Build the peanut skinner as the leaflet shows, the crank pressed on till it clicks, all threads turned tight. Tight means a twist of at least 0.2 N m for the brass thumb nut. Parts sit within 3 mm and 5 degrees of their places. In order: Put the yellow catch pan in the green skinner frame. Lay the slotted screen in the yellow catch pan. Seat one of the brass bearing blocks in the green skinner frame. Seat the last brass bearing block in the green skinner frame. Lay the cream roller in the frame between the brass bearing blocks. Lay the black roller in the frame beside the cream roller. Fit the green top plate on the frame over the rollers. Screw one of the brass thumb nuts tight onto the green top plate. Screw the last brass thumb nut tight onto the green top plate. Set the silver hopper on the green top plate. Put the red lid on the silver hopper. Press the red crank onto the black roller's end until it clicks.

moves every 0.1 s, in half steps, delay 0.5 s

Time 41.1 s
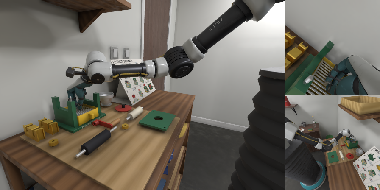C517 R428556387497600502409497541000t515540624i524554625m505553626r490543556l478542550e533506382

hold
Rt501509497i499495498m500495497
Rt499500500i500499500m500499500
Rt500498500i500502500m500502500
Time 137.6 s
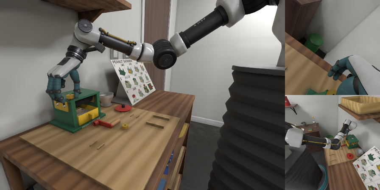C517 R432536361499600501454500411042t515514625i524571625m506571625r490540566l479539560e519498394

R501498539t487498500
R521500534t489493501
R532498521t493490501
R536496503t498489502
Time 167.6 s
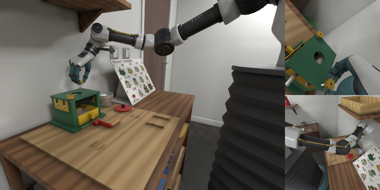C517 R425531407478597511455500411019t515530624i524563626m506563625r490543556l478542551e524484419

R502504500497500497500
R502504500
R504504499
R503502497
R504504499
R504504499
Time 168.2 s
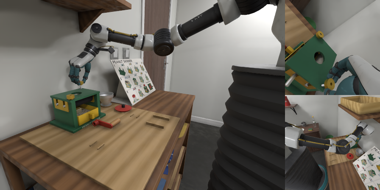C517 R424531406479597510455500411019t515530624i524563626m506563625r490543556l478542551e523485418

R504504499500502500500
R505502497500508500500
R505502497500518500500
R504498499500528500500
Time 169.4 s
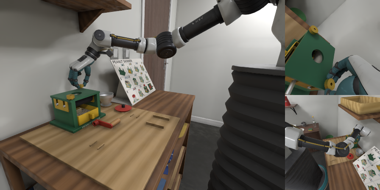C517 R424535406483598514435499424018t515530624i524563626m506563626r490543556l478542551e527488420

Ri498494498
Rm499494498
R506496499502500501500t501507498i499497499m500497499
R506496499505498503500t500499500i501500500m501500500
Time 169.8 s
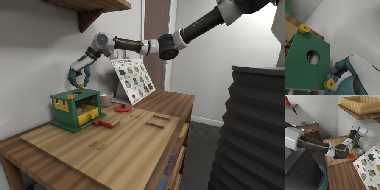C517 R424535406486598516423499436018t515530624i524563626m506563625r490543556l478542551e529490421

R506496499503484505500t500497500i501502500m501502500
R506498499499460504500t500496500i500504500m500504500
R501498496495456505500t500493500i500508500m499507500r500499502l500499501
R492494485495472505500t500495500i499506500m499507499r500496504l501497503
R491494482m500504500r500499505l501498505
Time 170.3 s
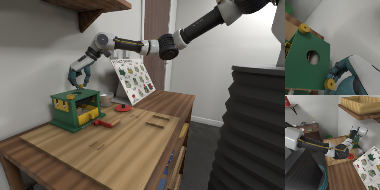C517 R424535406485597517423499436019t515530624i524564626m506564626r490543556l478542551e529490421

R497496486500498500500m500501500r500499503
Rt501503500m500499500r500500506l500500502
Rt501505500l500500502
Rt501506499r500499504
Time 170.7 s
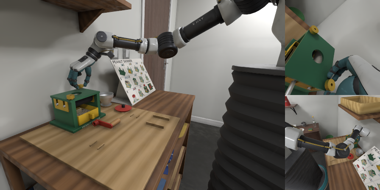C517 R424535406478597512439496421031t514524624i525570626m506570626r490543557l478541551e528488422

R503496495t502507499l500500502
R509494487t502508499r500500501l500500502
R513494478t502508499
R508494467t502509499l501500502
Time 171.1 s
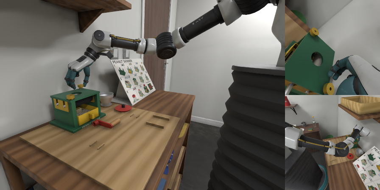C517 R423535404478597511441496419039t514518625i524572626m506572625r490541563l479539556e526488419

R498494466t502510499
R483496471t501511498
R472498486t499510498
R469498501
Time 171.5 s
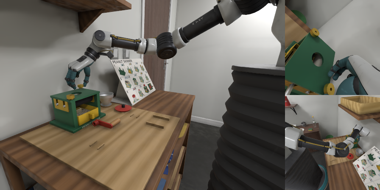C517 R424535403478597511441496419038t514518625i524572626m506571625r490540566l478539558e526488419

R475498515t495501500
R483498525t495498501
R497498530t495494501
R512498532t496491502
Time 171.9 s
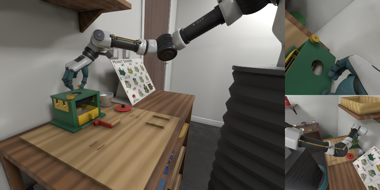C517 R422535398478597511441496419030t519526624i524572626m506571625r490540566l479539560e526490417

R526498529t498488502
R534498514t500486502
R538498497t503486502
R534496481t506491501
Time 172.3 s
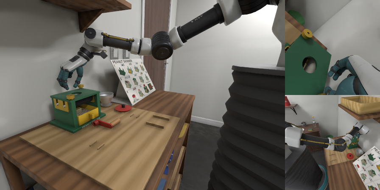C517 R417535400478597511441496419023t516533622i524572626m506571625r490540566l479539560e520489409

R526494473t506496501
R511494468t505500500
R498496467t502503500
R484498475t500506500
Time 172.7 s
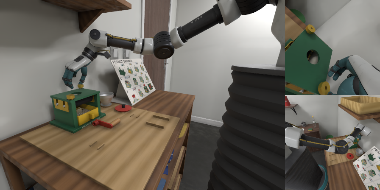C517 R420535405478597512441496419034t509523624i524572626m506571625r490540566l479539560e523488415

R472498488t499507500
R470498503t497507499
R473498515t492509499
R480498528
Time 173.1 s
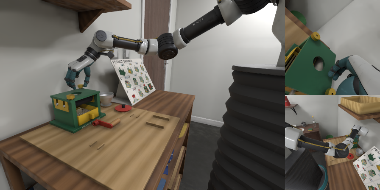C517 R424535400477597511441496419040t516516625i524572626m506571625r490540566l479539560e527489420

R491500537t487501500
R508500539t487495500
R525500533t490489501
R535498516t495487502
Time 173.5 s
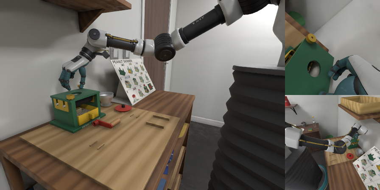C517 R420535398478597511441496420034t526522624i524572626m506571625r490540566l479539560e523491412

R538496497t500488502
R533492482t503493501
R524494473t505496501
R509494469t507500500
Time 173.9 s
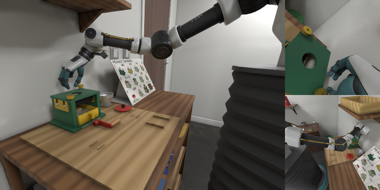C517 R417535403478597511441496419024t511533622i524572626m506571625r490540566l479539560e520488410

R496498468t506503500
R482498476t504506499
R472498488t502509499
R469498501t499510499
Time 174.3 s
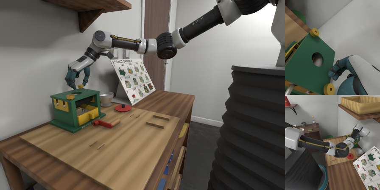C517 R424535403477597511441496419040t508517624i524572626m506571625r490540566l479539560e526488419

R472498513t494511499
R478498526t491509499
R488500536t489503500
R507500537t487496501
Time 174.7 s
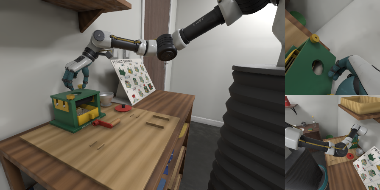C517 R423535398478597511441496419042t517514625i524572626m506571625r490540566l479539560e526490417

R525500533t490490502
R535498518t493486503
R537498501t499485503
R533498484t504487502
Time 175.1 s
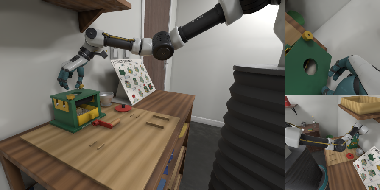C517 R417535399478597511441495420024t522532622i524572626m506571625r490540566l479539560e520489409

R526496473t507493501
R513494468t507498500
R498496467t506503500
R482498476t504505500
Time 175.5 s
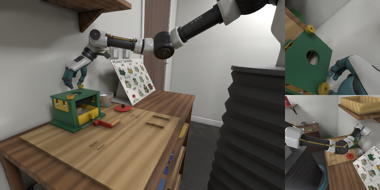C517 R420535405477597511441496419030t506526623i524572626m506571625r490540566l479539560e523488415

R471498491t502507500
R470498503t499508499
R473498515t494510499
R478498526t492510499
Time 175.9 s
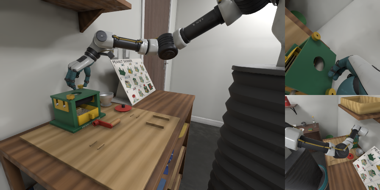C517 R424535400477597511441496419042t513514625i524572626m506571625r490540566l479539560e528489420

R486500536t486509499
R501498539t483501500
R521498536t484493501
R534500520t488487502
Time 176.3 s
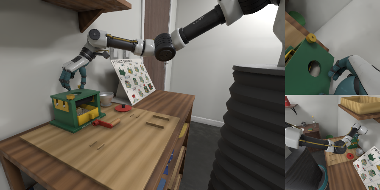C517 R420535398478597511441496420040t527516625i524572626m506571625r490540566l479539560e523491412

R538498505t494483503
R530498495t500483503
Rt505488502
Rt508494502
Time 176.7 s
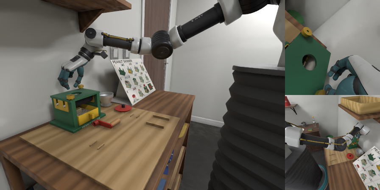C517 R417535402478597511441495420020t516537621i524572626m506571625r490540566l479539560e520488410

Rt508498501
Rt508501501
Rt506504500
Rt504505500
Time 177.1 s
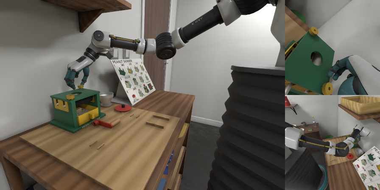C517 R423536404478597511441496419037t505519624i524572626m506571625r490540566l479539560e526488418

R502496501t503506499
Rt502507499
Rt501507499
Rt500507499
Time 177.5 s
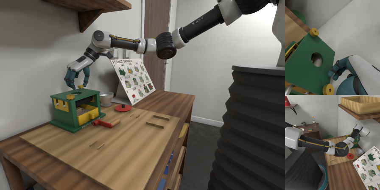C517 R422536404478597511441496419041t514515625i524572626m506571625r490540566l479539560e526488418

Rt500508499
Rt500508499
R506496490t500509499
R512496483t500509499
R514496472t500510499
R505494464t501511498
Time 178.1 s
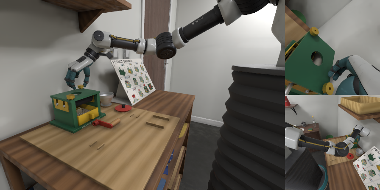C517 R423536404478597511441496419038t516519625i524572626m506571625r490540566l479539560e526488418

R489494466t501512498
R476496477t500512498
R468498494
R469500508t495504499
R478498520t494500500
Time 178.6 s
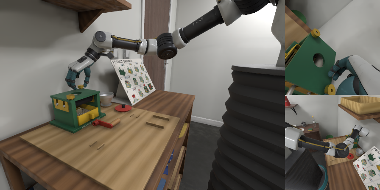C517 R424536403478597512441496419038t515519625i524572626m506571625r490540566l479539560e527489420

R490498527t495496501
R506496532t497493501
R521496528t498490502
R532498519t500489502
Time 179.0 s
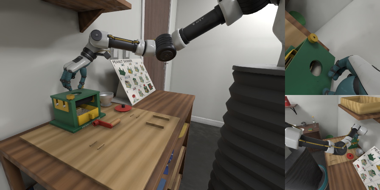C517 R420536398478597511441496419027t519530623i524572626m506571625r490540566l479539560e523491413

R536498503t502488502
R531498490t505490502
Rt506495501
Rt505499500
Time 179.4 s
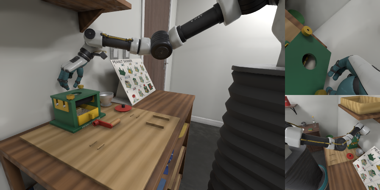C517 R417536402478597511441496419024t513533622i524572626m506571625r490540566l479539560e519488409

hold
Rt503503500
Rt502505500
Rt502506500
